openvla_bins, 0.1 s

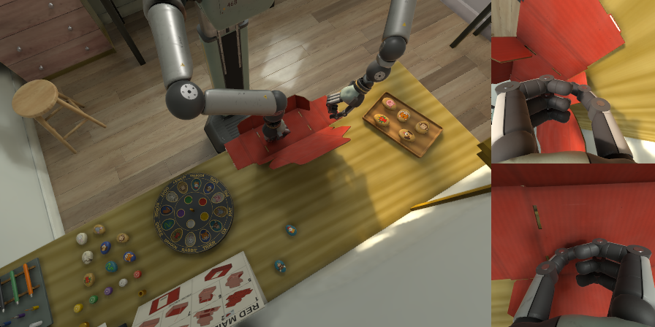R 120 -110 1055, 10 31 95, 86 -50 7, 0, tips 0 2 142, 23 11 108, 0 12 108, -23 11 108. L 370 -204 1020, -41 52 75, 86 49 13, 0, tips 0 0 146, 23 -11 109, 0 -11 108, -23 -11 109. Base. Camera 976, -4 -34 -94

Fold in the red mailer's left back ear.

128 128 128 128 128 128 52 128 128 128 128 128 128 128 128 128 128 128 128 135 139 130 113 140 151 0 128 128 128 128 128 128 128 128 128 128 128 128 128 128 128
